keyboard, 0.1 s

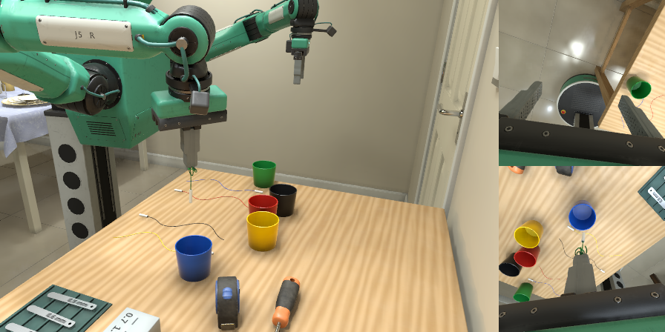R -98 229 616, -6 98 19, -89 4 -45, 0. L 162 179 1244, 0 100 0, -21 0 -98, 110. Camera 467, 1 36 93, 100 -2 0

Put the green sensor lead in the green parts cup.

R> d5 f1 w16 q1 l1
